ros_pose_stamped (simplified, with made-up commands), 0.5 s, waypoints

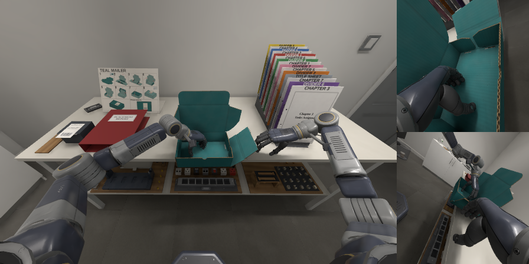R 507 -300 871, 2 32 -95, 7 94 32, 56, tips 15 11 125, 21 82 126, 4 82 125, -12 83 121, -28 85 109. L 562 6 817, 0 -1 -100, -62 78 0, 60, tips 22 -7 124, 21 -83 125, 4 -81 125, -12 -85 121, -28 -87 109. Base. Head 0 41. Camera 113 -2 1330, 75 0 -66, 0 -100 0
right_pose: {position: {x: 0.5074, y: -0.3003, z: 0.8712}, orientation: {x: 0.037, y: 0.986, z: 0.163, w: 0.006}}
right_gripper: {position: 0.0558}
right_thumb: {thumb_x: 0.0148, thumb_y: 0.0114, thumb_z: 0.1247}
right_index: {index_x: 0.0208, index_y: 0.0824, index_z: 0.1256}
right_middle: {middle_x: 0.0038, middle_y: 0.0820, middle_z: 0.1252}
right_ring: {ring_x: -0.0121, ring_y: 0.0829, ring_z: 0.1214}
right_little: {little_x: -0.0277, little_y: 0.0848, little_z: 0.1090}
left_pose: {position: {x: 0.5619, y: 0.0063, z: 0.8167}, orientation: {x: 0.329, y: -0.944, z: 0.002, w: 0.003}}
left_gripper: {position: 0.0596}
left_thumb: {thumb_x: 0.0216, thumb_y: -0.0072, thumb_z: 0.1242}
left_index: {index_x: 0.0210, index_y: -0.0826, index_z: 0.1248}
left_middle: {middle_x: 0.0038, middle_y: -0.0809, middle_z: 0.1245}
left_ring: {ring_x: -0.0123, ring_y: -0.0846, ring_z: 0.1214}
left_little: {little_x: -0.0276, little_y: -0.0870, little_z: 0.1093}
base: {forward: 0.0000, left: 0.0000, turn_left: 0.000}
head: {pan: 0.004, tilt: 0.718}

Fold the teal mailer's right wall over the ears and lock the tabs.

right_pose: {position: {x: 0.5078, y: -0.2136, z: 0.9066}, orientation: {x: 0.036, y: 0.975, z: 0.217, w: 0.008}}
right_gripper: {position: 0.0554}
right_thumb: {thumb_x: 0.0146, thumb_y: 0.0118, thumb_z: 0.1248}
right_index: {index_x: 0.0215, index_y: 0.0822, index_z: 0.1258}
right_middle: {middle_x: 0.0039, middle_y: 0.0827, middle_z: 0.1252}
right_ring: {ring_x: -0.0122, ring_y: 0.0828, ring_z: 0.1214}
right_little: {little_x: -0.0277, little_y: 0.0849, little_z: 0.1090}
left_pose: {position: {x: 0.5628, y: 0.0104, z: 0.8026}, orientation: {x: 0.328, y: -0.945, z: 0.002, w: -0.001}}
left_gripper: {position: 0.0585}
left_thumb: {thumb_x: 0.0151, thumb_y: -0.0104, thumb_z: 0.1243}
left_index: {index_x: 0.0210, index_y: -0.0825, index_z: 0.1252}
left_middle: {middle_x: 0.0039, middle_y: -0.0822, middle_z: 0.1249}
left_ring: {ring_x: -0.0123, ring_y: -0.0848, ring_z: 0.1214}
left_little: {little_x: -0.0278, little_y: -0.0871, little_z: 0.1093}
head: {pan: -0.005, tilt: 0.719}
